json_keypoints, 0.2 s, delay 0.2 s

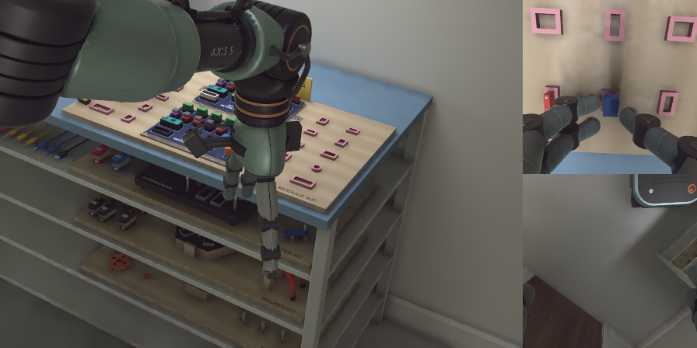R 328 -369 1069, 0 0 -100, 0 100 0, 126, tips 0 -75 146, 12 74 147, -12 74 147. L 293 528 838, 0 0 -100, -71 -71 0, 15, tips 0 17 145, 12 -16 147, -12 -16 147. Base. Camera 128 -1007 1584, 26 79 -55, 96 -27 6
{"right": {"points": [328.0, -368.9, 1189.2, 327.8, -441.8, 1069.1, 327.8, -295.7, 1069.3], "thumb": [0.0, -74.9, 145.6], "index": [11.5, 73.6, 146.7], "middle": [-11.5, 73.6, 146.7]}, "left": {"points": [293.2, 527.9, 958.4, 280.7, 515.0, 838.5, 305.7, 540.0, 838.4], "thumb": [0.0, 16.7, 145.2], "index": [11.5, -16.0, 146.6], "middle": [-11.5, -15.6, 146.9]}, "base": [0.0, 0.0, 0.000]}

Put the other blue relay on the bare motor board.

{"right": {"points": [328.2, -369.0, 1189.1, 327.8, -441.8, 1069.0, 327.8, -295.7, 1069.2]}, "left": {"points": [292.2, 526.3, 956.5, 276.8, 510.8, 836.6, 307.4, 541.4, 836.5], "thumb": [0.0, 20.7, 145.2], "index": [11.5, -20.0, 146.5], "middle": [-11.5, -19.6, 146.9]}, "base": [0.1, 0.1, 0.000]}
